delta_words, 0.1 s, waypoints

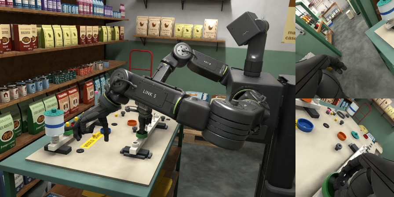R -3 495 1169, 0 100 0, 5 0 100, 23, tips 10 18 104, 20 54 106, 5 54 106, -8 36 47, -18 35 43. L -149 334 711, 0 100 0, 100 0 -4, 69, tips 13 2 105, 20 -80 105, 5 -80 105, -8 -33 55, -18 -33 50. Base. Camera 598, 1 28 96, 100 -5 0

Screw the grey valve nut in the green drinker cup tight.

R up 1 near 1 ccw 46 open 7t500497500i500505500m500505500r500499501l501499501 L right 1 tipaway 0 close 1t500499500i500500500m500500500r500499499l500500500 B500500500
